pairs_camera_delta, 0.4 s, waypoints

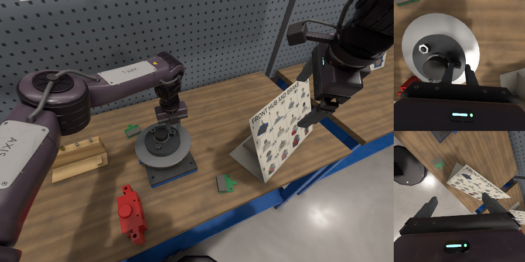R 234 -71 403, 0 38 92, 19 -91 38, 110. L -92 -7 746, 1 64 77, 95 -24 19, 27. Base. Head 0 50. Camera 720, 0 -63 -77

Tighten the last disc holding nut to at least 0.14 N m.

R: position x=+0 y=+0 z=+0 | L: position x=-2 y=+0 z=-2 rotation rx=-0.2 ry=-32.6 rz=-39.5 | base forward=+0 left=+0 turn_left=+0.0
